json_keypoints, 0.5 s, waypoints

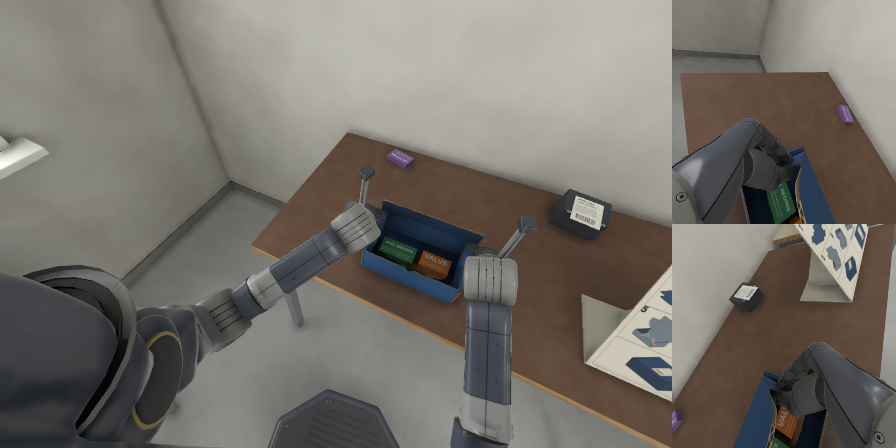R 530 -186 951, 77 31 -56, 5 -90 -43, 2, tips 13 34 125, 17 49 125, 4 53 125, -13 52 122, -27 48 109. L 571 54 950, 62 -57 -55, -37 -82 44, 2, tips 11 -35 125, 20 -50 125, 4 -55 125, -13 -55 122, -28 -50 109. Base. Camera 104 23 1481, 59 18 -78, 30 -96 0
{"right": {"points": [437.0, -222.6, 1017.3, 529.0, -176.0, 955.1, 530.1, -195.5, 945.9], "thumb": [12.7, 34.4, 124.5], "index": [17.2, 49.3, 124.9], "middle": [4.5, 52.7, 124.7], "ring": [-13.0, 52.4, 122.4], "little": [-26.7, 48.2, 108.6]}, "left": {"points": [497.4, 121.4, 1015.3, 567.3, 44.6, 954.3, 575.3, 62.5, 944.8], "thumb": [11.5, -35.3, 124.9], "index": [19.5, -49.5, 125.2], "middle": [3.8, -54.7, 124.8], "ring": [-13.1, -55.3, 122.4], "little": [-27.6, -50.3, 109.3]}, "base": [0.0, 0.0, 0.000]}

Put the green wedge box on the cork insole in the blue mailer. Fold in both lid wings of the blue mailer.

{"right": {"points": [395.6, -223.8, 944.3, 498.0, -173.6, 905.8, 503.4, -192.2, 900.8], "thumb": [18.3, 66.2, 110.8], "index": [19.0, 36.0, 119.2], "middle": [4.7, 46.3, 122.0], "ring": [-12.1, 46.6, 119.4], "little": [-26.8, 48.3, 108.6]}, "left": {"points": [458.5, 134.0, 943.9, 536.9, 50.9, 905.9, 548.4, 66.5, 900.7], "thumb": [20.5, -68.3, 110.9], "index": [19.5, -38.5, 120.2], "middle": [4.6, -48.1, 122.1], "ring": [-12.5, -49.9, 120.5], "little": [-27.3, -48.5, 108.6]}, "base": [0.0, -0.1, 0.000]}
